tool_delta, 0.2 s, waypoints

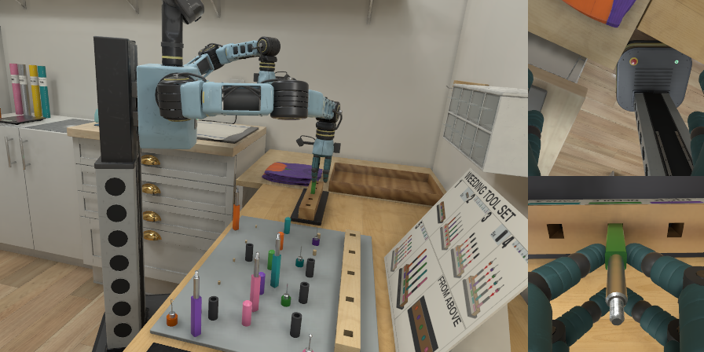R 211 358 1183, 0 100 0, 24 0 97, 9, tips 19 -13 131, 19 13 131, -19 6 129, -19 -6 129. L 13 168 1455, 0 100 0, 20 0 -98, 112, tips 19 66 131, 19 -66 131, -19 -66 131, -19 66 131. Base. Camera 466, 2 29 96, 100 -6 0

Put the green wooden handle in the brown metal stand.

R500500517500500500491t500506498i500489496m500496498r500504498 L500500500500500500500 B500500500
